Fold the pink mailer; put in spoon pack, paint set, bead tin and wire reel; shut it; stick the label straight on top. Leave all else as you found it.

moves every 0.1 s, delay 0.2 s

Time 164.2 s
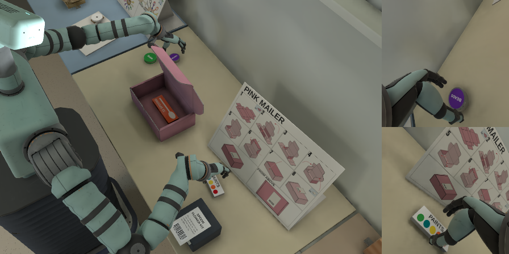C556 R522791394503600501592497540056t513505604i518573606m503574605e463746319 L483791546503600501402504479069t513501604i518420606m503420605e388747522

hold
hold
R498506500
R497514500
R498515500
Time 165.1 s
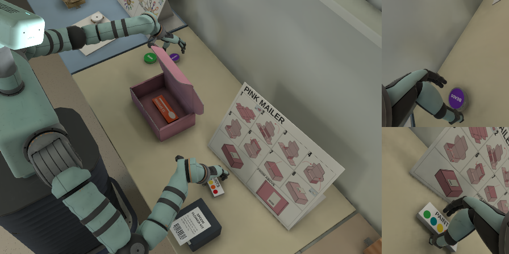C556 R522798394503600501592497540056t513505604i518573606m503574605e461750320 L483791546503600501402504479069t513501604i518420606m503420605e388747522

Rt500503500i500498500m500497500
Rt500505500i500496500m500495500
Rt500505500m500495500
Rt500505500i500496500m500495500
Rt500505500i500495500m500495500
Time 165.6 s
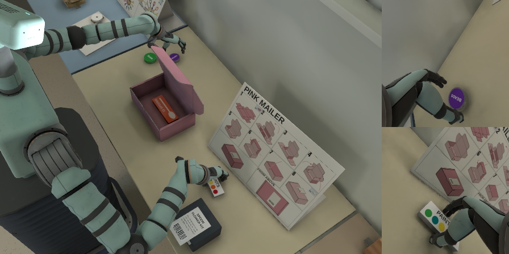C556 R522798394503600501592497540051t513508604i517571606m503571605e461750320 L483791546503600501402504479069t513501604i518420606m503420605e388747522

Rm500495500
Rt500504500i500495500m500495500
Rt500504500i500495500m500494500
Rt500504500i500494500m500495500
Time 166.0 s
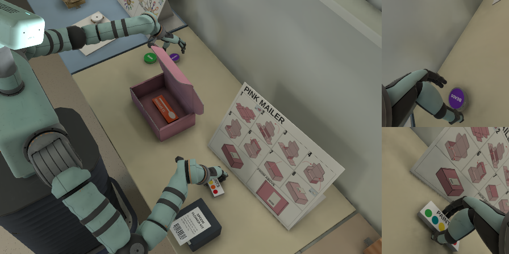C556 R522798394503600501592497540040t513512604i517566606m503565606e461750320 L483791546503600501402504479069t513501604i518420606m503421605e388747522

Rt500499500i500494500m500499500
Rt500506499i500496499m500498499
Rt501520496i500489497m500494498
Rt503532491i500483495m500490497
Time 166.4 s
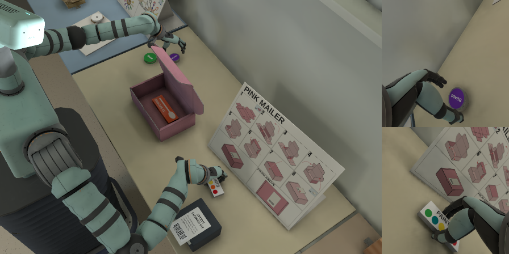C556 R522798394503600501592497540037t513512605i517562606m503562606e461750320 L483791546503600501402504479069t513501604i518420606m503420605e388747522

Rt503533489i500481494m500489496
Rt503533489i499479494m501487496
hold
Ri499479493
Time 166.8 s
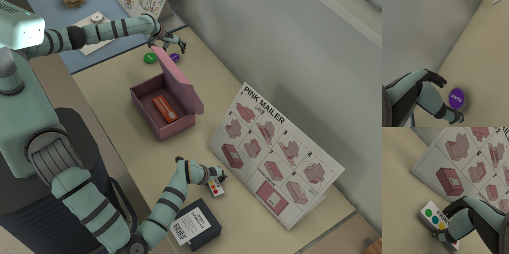C556 R522798394503600501592497540033t513516604i518561605m504561605e461750320 L483791546503600501402504479069t513501604i518420606m503420605e388747522

hold
hold
R497479503
R494461506
R488462513
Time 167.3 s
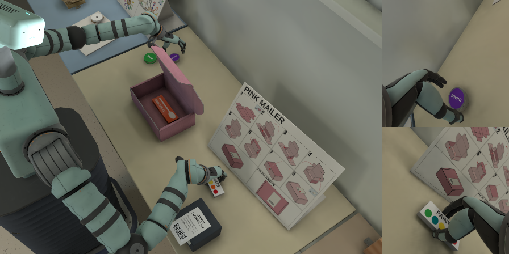C556 R521792395503600501592497540032t513516605i518560605m504561605e462748319 L483791546503600501402504479069t513501604i518420606m503420605e388747522

R480470522
R474477530
R470483535
R468486537
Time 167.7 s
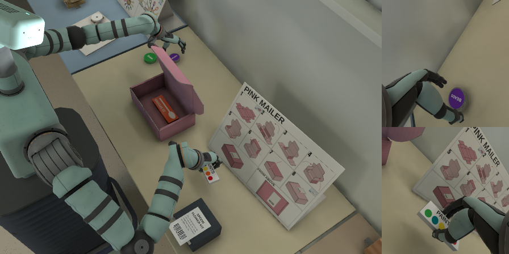C556 R514781404503600501592497540032t513516605i518560605m504561605e467747323 L483791546503600501402504479069t513501604i518420606m503420605e388747522

R467487538
R468488538
R470489539500499500500
R471492540500498500500
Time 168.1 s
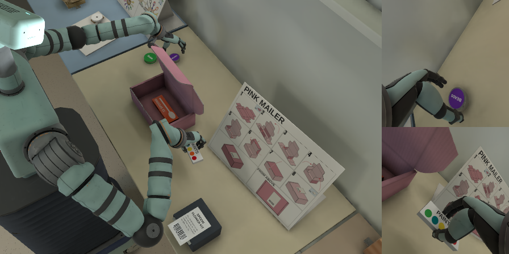C556 R500776421503600501592496540032t513516605i518560605m504561605e472753338 L483791546503600501402504479069t513501604i518420606m503420605e388747522

R472493541501497501500
R474495542501497501500
R476497543500497500500
R476497544500496500500t504533488
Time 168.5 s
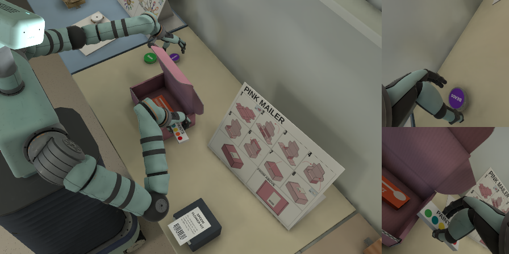C556 R488774439503600502590497543032t513516605i518560605m504561605e474759359 L483791546503600501402504479069t513501604i518420606m503420605e388747522

R476497544500496500500
R476498544501496500500
R477499544501496500500
R478499543501496500500e494492540
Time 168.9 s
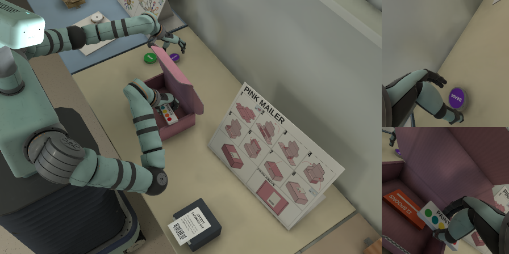C556 R477773459503600501588497548032t513516604i518561605m504561605e471760381 L483791546503600501402504479069t513501604i518420606m503420605e388747522

R480502540501497500500e495489536
R487513533501498500500
R496523525501498500500
R503531515
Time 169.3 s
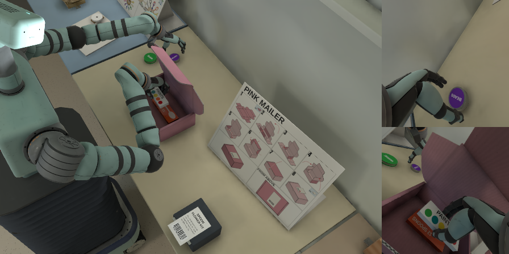C556 R469776478503600501585497552032t514516604i518561605m504561605e468757396 L483791547503600501402504479069t513501604i518420606m503420605e388747522

R507533508
R506525502
R503515499t503525493i499484496m500491497
R501507498t501509498i499495499m500497499
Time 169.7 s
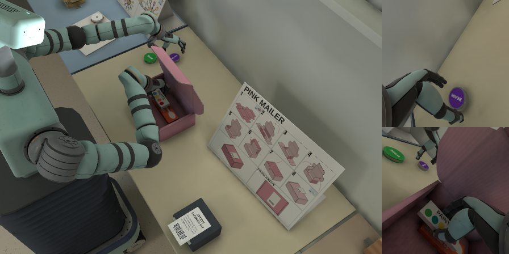C556 R470790483503600501585497553032t514516605i518561605m504561605e467757397 L483791546503600501402504479069t513501604i518420606m503420605e388747522

Rt500499500i500501500m500501500
Rt499499500i500501500
Rt499499500i500501500m500502500
Rt500499500i500502500m500502500
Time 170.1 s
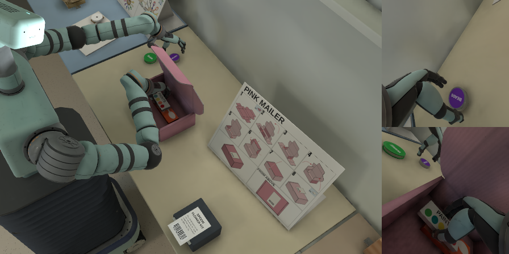C556 R471792483503600502585496553037t514513605i518562605m504562605e467758397 L483791547504600501402504479069t513501604i518420606m503420605e388747522

Rt500495500i500506500m500506500
Rt500493500i500509500m500508500
Rt499495500i500506500m500506500
Rt499498500
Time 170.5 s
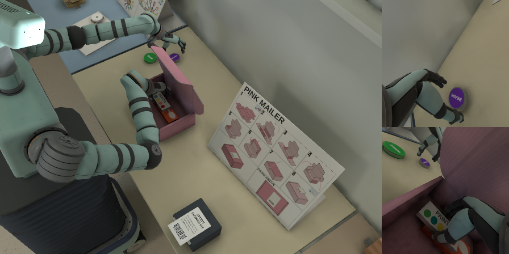C556 R471792483503600502585496553046t514509605i518568605m504568606e467758397 L483791546504600501402504479069t513501604i518420606m503420605e388747522

Rt499501500
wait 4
R500499498
R500499497
hold
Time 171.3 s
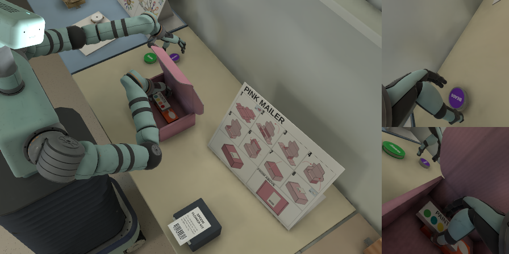C556 R471792483503600502585496553050t513508605i518571605m504570605e467758396 L483791546504600501402504479069t513501604i518420606m503420605e388747522

hold
hold
R495479495e503496501 L499506498
R490459490e503496502 L498513497
R486455484e499501502 L498514497
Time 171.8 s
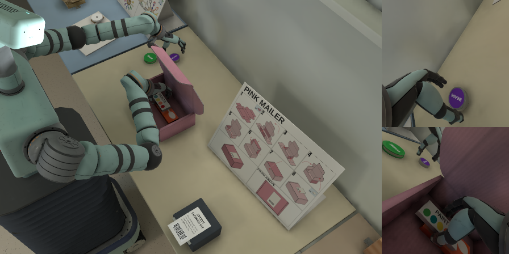C556 R471791482503600502585497553050t513508605i518571605m504570605e467757396 L483791547504600501402504479069t513501604i518420606m503420605e388748521

R484459482e494505502 L499513498500500500500
R489475487e495503502 L500507499
R496491495e498500502
hold
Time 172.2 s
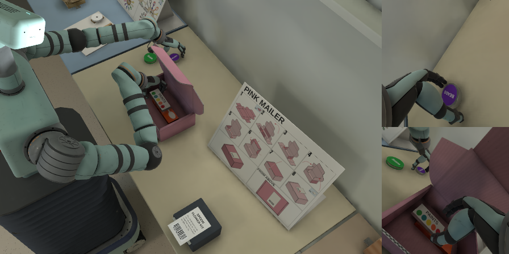C556 R465773476503600503585496553050t513508605i518571605m504570605e466759396 L483798546503600501402503479069t513501604i518420606m503420605e389749520

Lt500496500i500501500m500502500
Lt500494500i500504500m500505500
R499498498 Lt500494500
Lt500494500i500504500m500505500
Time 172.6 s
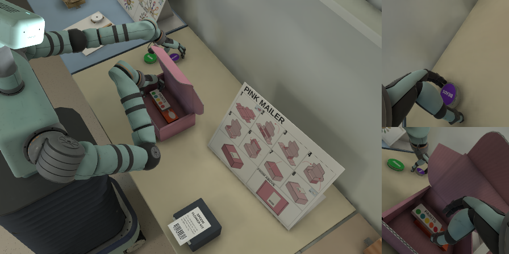C556 R465773476503600502585496553050t513508605i518571605m504570605e465759397 L483798546503600501402503479067t513500604i518420606m503421605e389749520

Lt500494501i500504500m500505500
Lt500494501m500505500
Lt500495500i500504500m500505500
Li500504500m500505500
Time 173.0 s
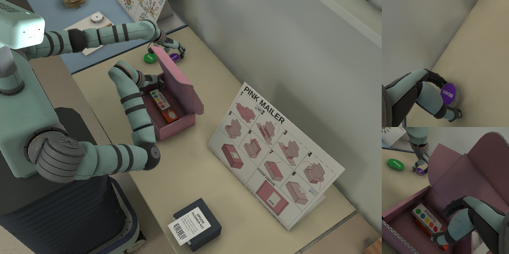C556 R465773476503600502585496553050t513508605i518571605m504570605e465759397 L483798546503600501402503479056t513495605i517426606m504428605e389749520

Li500504500m500505500
Lt500496500i500504500m500505500
Lt499500500i500504500m500501500
Li500504500
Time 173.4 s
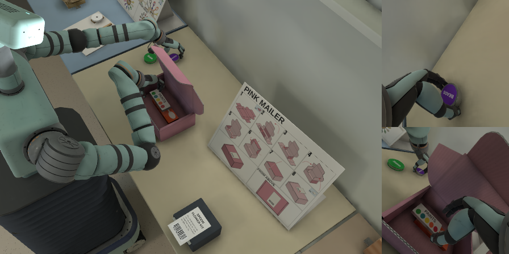C556 R465773476503600502585496553050t513508605i518571605m504570605e465759397 L483798546503600501402503479048t513492604i517430606m504433606e389749520

Lt500494500i500503500m500503499
Lt501480498i500510499m500508498
Lt503468493i500518496m500511497
Lt503466491i500520495m500511497
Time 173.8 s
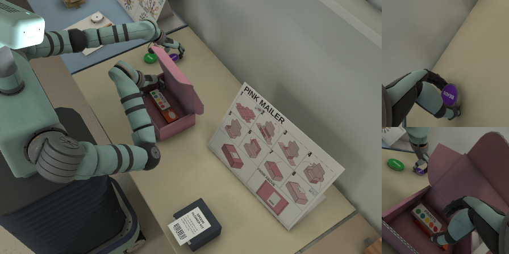C556 R465773476503600502585496553050t513508605i518571605m504570605e465759397 L483798546503600501402503479046t512492605i518432606m503434605e389749520

Lt503466491i499521495m500513497
hold
Lm501513497
hold
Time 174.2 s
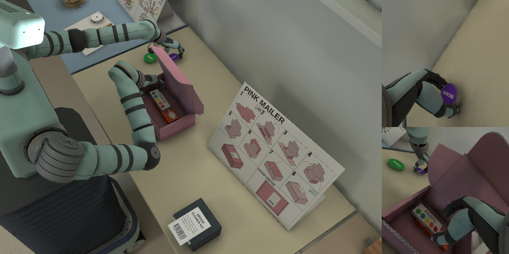C556 R465773476503600502585496553050t513508605i518571605m504570605e465759397 L483798546503600501402503479043t513490605i518433605m503435605e389749520

hold
R511497480500495500500 L496479498
R522496461500490500500 L492460497
R525496453500489501500 L484458494
R526497452499489501500 L474465492
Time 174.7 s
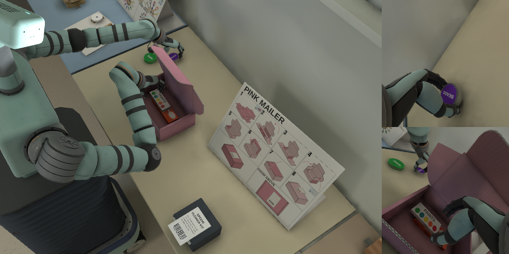C556 R468772470503600502582496557050t513508605i518571605m504570605e470759387 L482792546503600501402503479043t513490605i518433605m503435605e386748523

R526497454499489500500 L464472491
R525496455499489500500 L458477490
R525496455499489500500 L458481487
R526497455499489501500 L461484482
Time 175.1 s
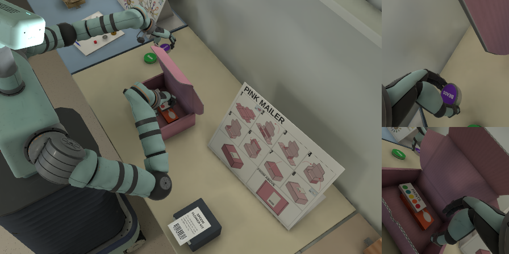C556 R480772450502600502571497571050t513508605i518571605m504570605e477755361 L470779543504600501402504479043t513490605i518433605m503435605e371748529

R526497455499489501500 L466488476
R524496458500490500500 L472491470
R515497474500494500500 L479494464
L484498459e494508495
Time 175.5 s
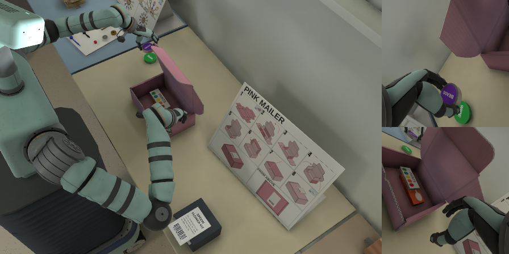C556 R491770430501600502558498582050t513508605i518571605m504570605e475747336 L454773534504600502402504479043t513490605i518433605m503435605e357748532

L490501456
L496502454
L503502453499499500500
L508501455
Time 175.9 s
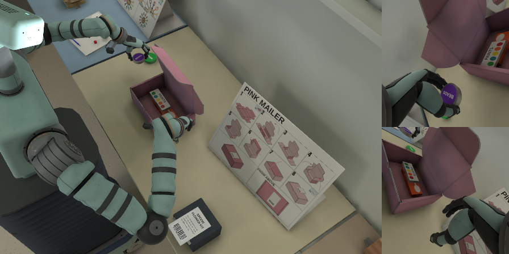C556 R494770426501600502555498584050t513508605i518571605m504570605e475746334 L448773515504600501402504479043t513490605i518433605m503435605e356752529

L514499456500499500500
R499499499 L520499458
L525499459500498500500
L528499460499498500500
